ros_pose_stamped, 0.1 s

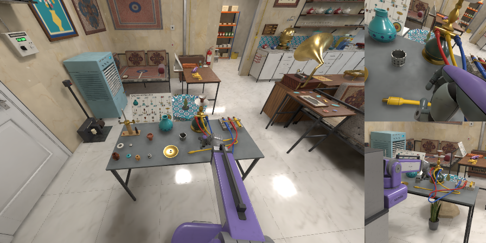R 647 62 95, -6 32 -95, 99 -9 -9, 6, tips 17 30 104, 18 66 105, 6 36 87, -9 31 78, -18 32 70. Base. Camera 40 175 858, 76 4 -65, 5 -100 0
pose: {position: {x: 0.6471, y: 0.0624, z: 0.0948}, orientation: {x: -0.732, y: -0.662, z: -0.087, w: 0.138}}
gripper: {position: 0.0061}
thumb: {thumb_x: 0.0173, thumb_y: 0.0297, thumb_z: 0.1036}
index: {index_x: 0.0178, index_y: 0.0655, index_z: 0.1047}
middle: {middle_x: 0.0061, middle_y: 0.0362, middle_z: 0.0867}
ring: {ring_x: -0.0085, ring_y: 0.0312, ring_z: 0.0784}
little: {little_x: -0.0182, little_y: 0.0324, little_z: 0.0704}
base: {forward: 0.0000, left: 0.0000, turn_left: 0.000}

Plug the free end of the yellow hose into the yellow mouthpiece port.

pose: {position: {x: 0.6476, y: 0.0759, z: 0.0660}, orientation: {x: -0.669, y: -0.725, z: -0.091, w: 0.138}}
gripper: {position: 0.0063}
thumb: {thumb_x: 0.0173, thumb_y: 0.0298, thumb_z: 0.1035}
index: {index_x: 0.0172, index_y: 0.0658, index_z: 0.1046}
middle: {middle_x: 0.0061, middle_y: 0.0359, middle_z: 0.0872}
ring: {ring_x: -0.0086, ring_y: 0.0311, ring_z: 0.0778}
little: {little_x: -0.0179, little_y: 0.0327, little_z: 0.0711}
base: {forward: -0.0001, left: 0.0000, turn_left: 0.000}
